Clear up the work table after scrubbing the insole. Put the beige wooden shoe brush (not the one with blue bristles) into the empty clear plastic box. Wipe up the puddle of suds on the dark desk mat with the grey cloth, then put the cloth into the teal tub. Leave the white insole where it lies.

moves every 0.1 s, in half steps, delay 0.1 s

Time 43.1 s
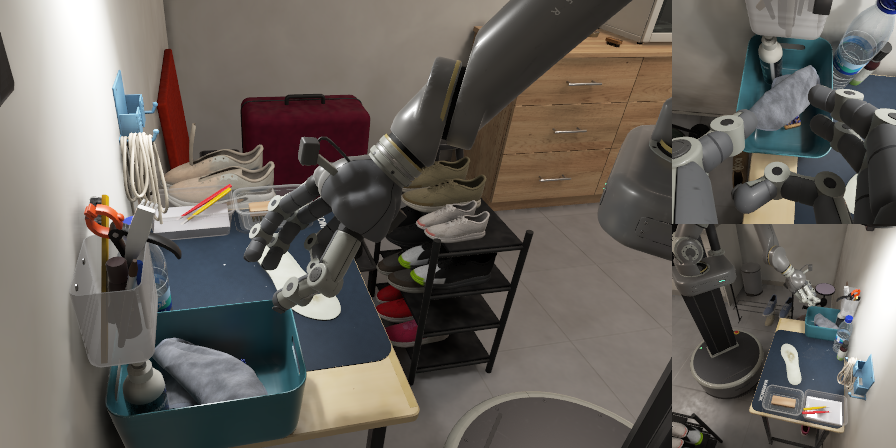C533 R489599374434573482473500596052t500461676i530531678m500537678r470475619e594474363

done
